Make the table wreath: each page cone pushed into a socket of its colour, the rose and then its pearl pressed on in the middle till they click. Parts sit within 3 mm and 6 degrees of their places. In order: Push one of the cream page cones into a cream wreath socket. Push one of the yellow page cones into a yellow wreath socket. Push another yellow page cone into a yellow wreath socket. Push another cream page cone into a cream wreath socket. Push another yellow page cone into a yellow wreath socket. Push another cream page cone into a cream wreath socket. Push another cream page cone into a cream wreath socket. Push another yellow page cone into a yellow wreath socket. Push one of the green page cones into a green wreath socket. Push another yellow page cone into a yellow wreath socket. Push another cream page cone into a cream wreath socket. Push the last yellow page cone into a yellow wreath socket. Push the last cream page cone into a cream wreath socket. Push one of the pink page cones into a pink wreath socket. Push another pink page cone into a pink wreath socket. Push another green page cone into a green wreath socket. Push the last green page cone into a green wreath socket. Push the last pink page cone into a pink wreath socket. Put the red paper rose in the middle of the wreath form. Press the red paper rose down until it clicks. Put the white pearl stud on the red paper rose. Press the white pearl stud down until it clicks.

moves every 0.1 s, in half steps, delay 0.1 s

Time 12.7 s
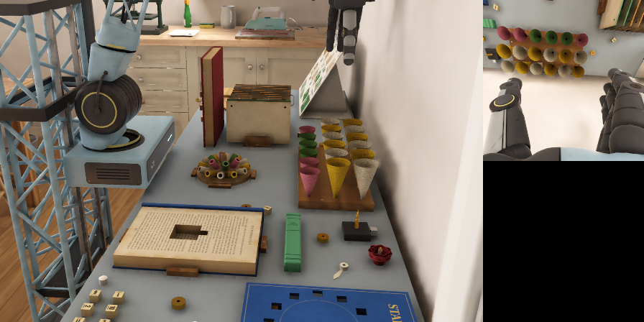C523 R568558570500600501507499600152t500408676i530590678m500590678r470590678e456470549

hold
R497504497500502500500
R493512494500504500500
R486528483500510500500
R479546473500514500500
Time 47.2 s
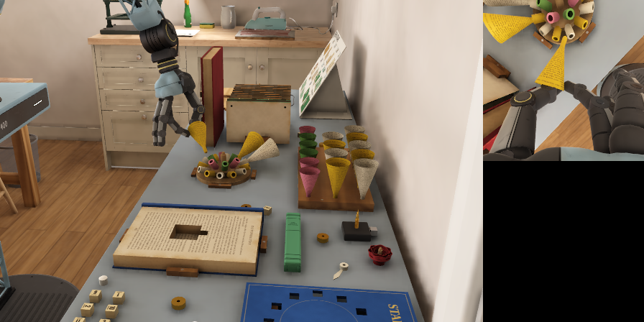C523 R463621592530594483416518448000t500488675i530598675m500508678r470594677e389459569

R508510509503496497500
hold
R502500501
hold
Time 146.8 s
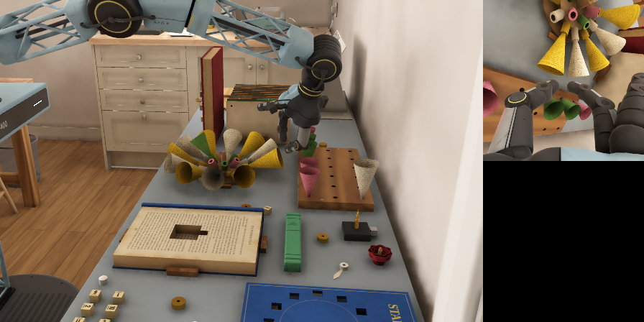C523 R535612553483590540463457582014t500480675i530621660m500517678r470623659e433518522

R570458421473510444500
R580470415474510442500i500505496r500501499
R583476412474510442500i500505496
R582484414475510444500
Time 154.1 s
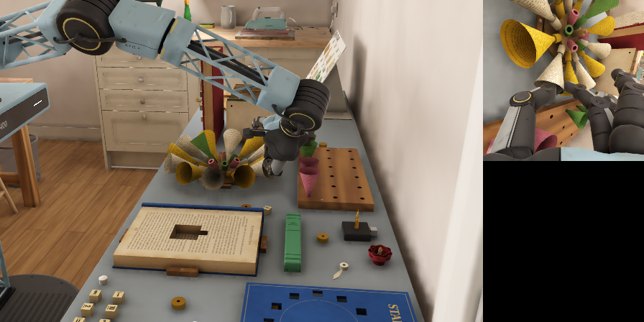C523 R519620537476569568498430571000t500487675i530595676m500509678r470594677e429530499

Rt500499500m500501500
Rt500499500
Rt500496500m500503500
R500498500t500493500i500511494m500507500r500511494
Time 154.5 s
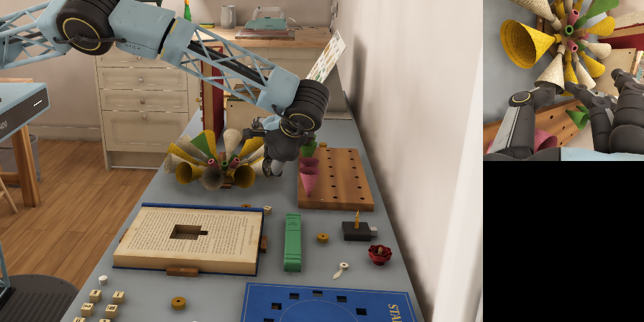C523 R519620537476569568498430571002t500485675i530595676m500510678r470596676e429530499

R508494494i500520489r500517491
R517486491498500499500t500497500i500520488r500517490
R531474493492504500500t500499501i500518488r500514490
R543460504484510499500i500512491m500501500r500510492
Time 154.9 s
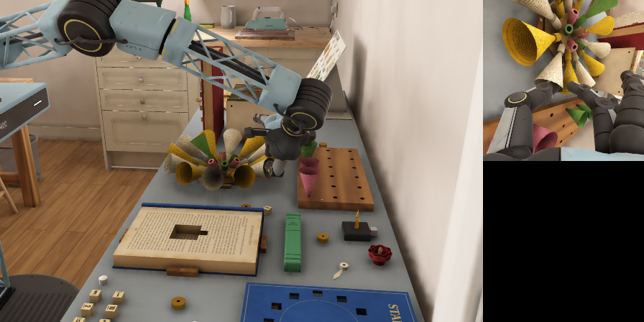C523 R521618536476570567497430572013t500480675i530613666m500516678r470612668e430531501

R548454533470516497500r500511491
R549458567458518494500i500504496
R546464591452520492500
R544470597451522489500r500502498
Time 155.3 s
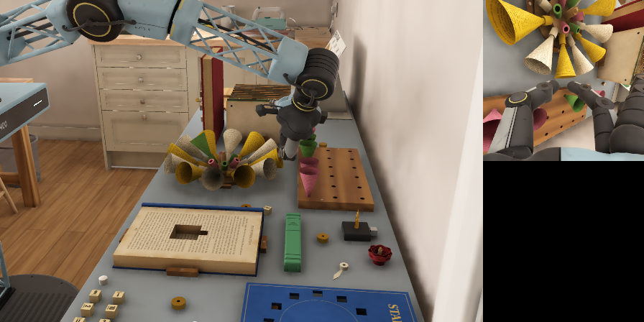C523 R532609546486586550506451587014t500480676i530623658m500517678r470624658e432518516

R544476597452524488500
R542478598452524486500
R541482600453524484500i500501500e498450627
R541486600453522482500e500470613
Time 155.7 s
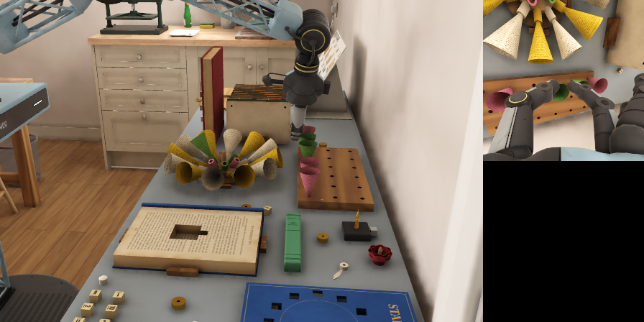C523 R540606563497597525517476596014t500480676i530624657m500517678r470624657e432505540

R539490599454522480500e504488599
R537498599454520478500e507504596
R534508596454520478500e511520603
R529518590456518479500e512534608
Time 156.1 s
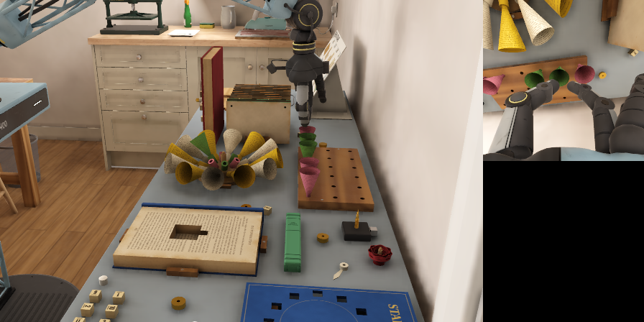C523 R548604581511599493531503595014t500480676i530625657m500517678r470624657e433506559

R524528574460516480500e507538611
R517532555468510482500e503536601
R511526534477506487500
R504520520486504492500
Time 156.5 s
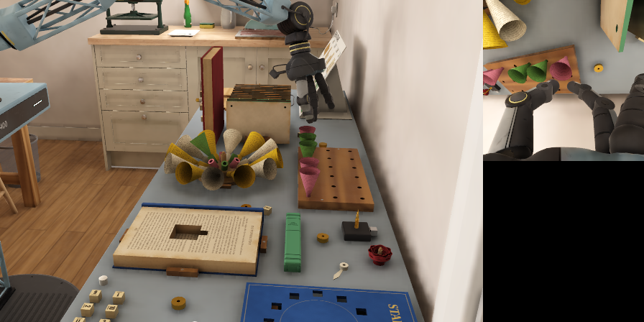C523 R553609594521592468542521588014t500480676i530625657m500517678r470624657e434514578

R502510507493502496500
hold
hold
hold
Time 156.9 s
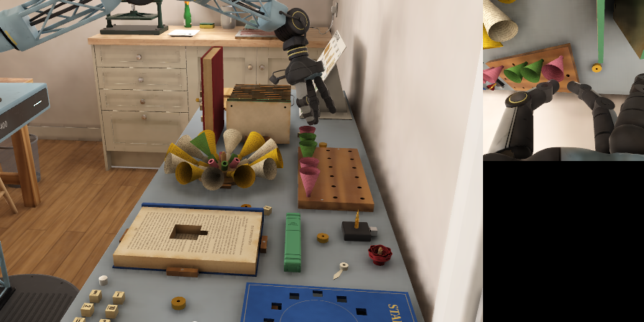C523 R553611596523590464543524587014t500480676i530625657m500517678r470624657e434515581

R492512498499500498500
R484522497
R484526497
R493524496t500502500m500499500
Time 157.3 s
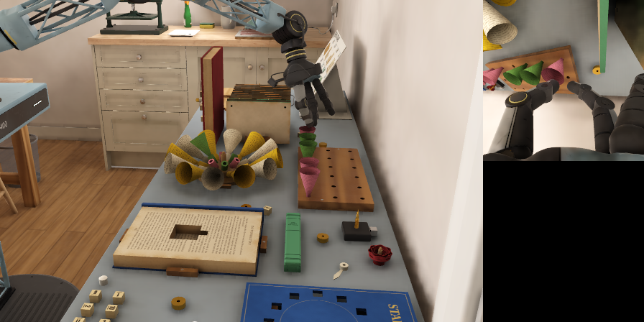C523 R551614596524590463544524587014t500480676i530625657m500517678r470624657e434513581

R497522495t500505500m500496500
R497518497t500505500
Rt500505500m500496500
R500502500t500505500m500495500
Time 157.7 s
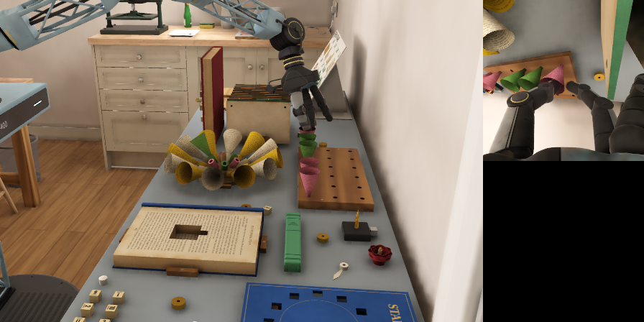C523 R551618595524590463544524587007t500484676i530625657m500514678r470624657e434514581

Rt500505500
Rt500505500m500495500
Rt500501500m500499500
Rt500503498i500498501m500494497r500498502
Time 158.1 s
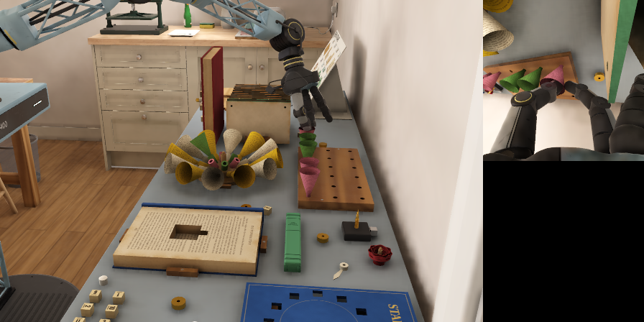C523 R551618595524590463544524587000t500488676i530625657m500511679r470624657e434514581

R498496499t500505497i500495505m500490495r500493506
R498490499t500507496i500493506m500488494
R500476500i500492506m500490496r500492506
R499462498500502500500t500507497i500492506m500489496r500492506
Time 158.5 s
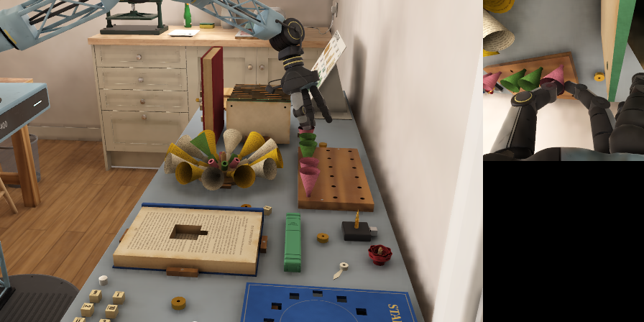C523 R550617595524590463544524587000t500489675i530620661m500509677r470619662e434513581

R483438489507512498500i500492506r500492506
R461420476516524494500i500492505r500492505
R437418458523536492500i500492505r500492505
R420434445529542492500i500492505r500492505
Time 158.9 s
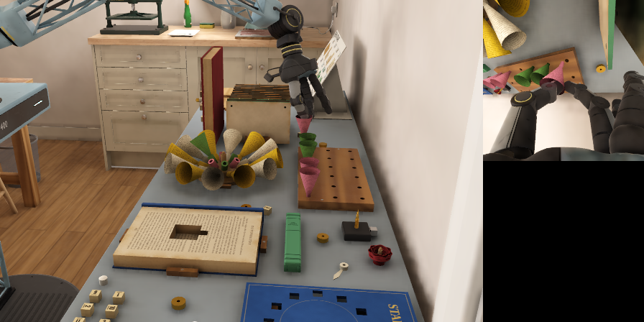C523 R546604592523592467553517583000t500488675i530609669m500509678r470609669e427499575

R407454435531546495500i500492505r500492505
R395462427530548497500i500492505r500492505
R388472422530550498500
R386480422529548500500
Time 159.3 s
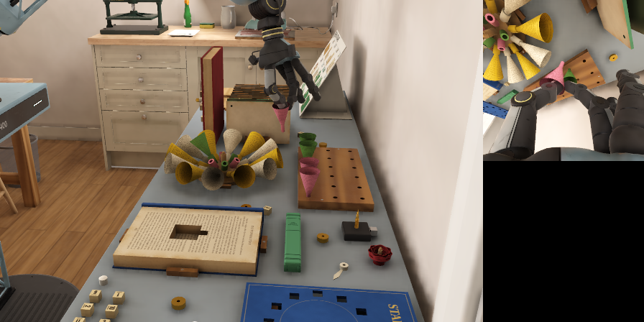C523 R524594577519596481580497560000t500488675i530599675m500509678r470599675e412477562

R384488419529548502500
R385494418527548502500e422434433
R387500418526550504500
R387508416526550504500
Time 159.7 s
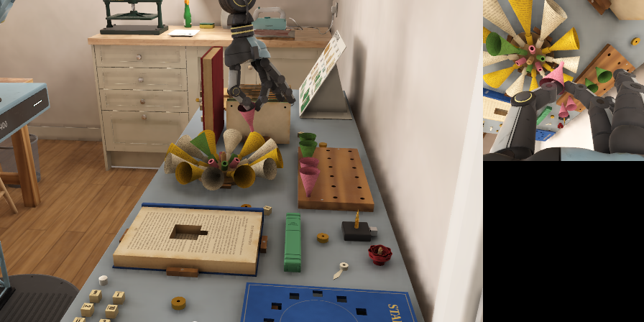C523 R504593564515599492593488534000t500488675i530598675m500509678r470598676e395463549

R392520415526552504500
R397534417526556504500
R416546425523554501500
R437554439519548499500
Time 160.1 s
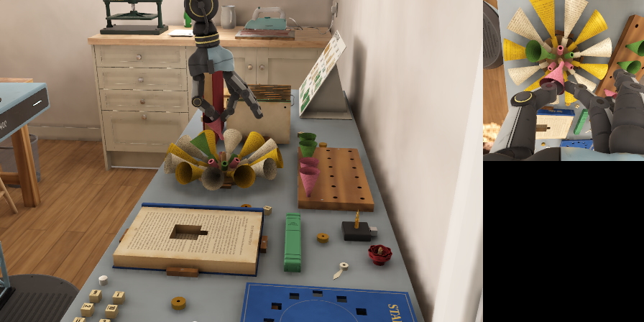C523 R483598547514599505599486495000t500488675i530598675m500509678r470598676e383456540

R460548459515536498500
R476534474511524499500
R489518486504512499500
hold
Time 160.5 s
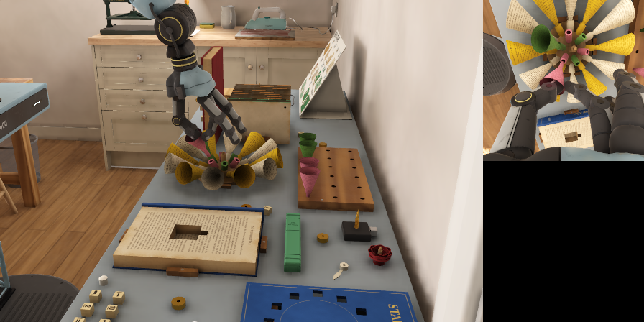C523 R475606539517598511595486471000t500488675i530598675m500509678r470598676e383456535

hold
hold
R501500498
R500502500501500498500
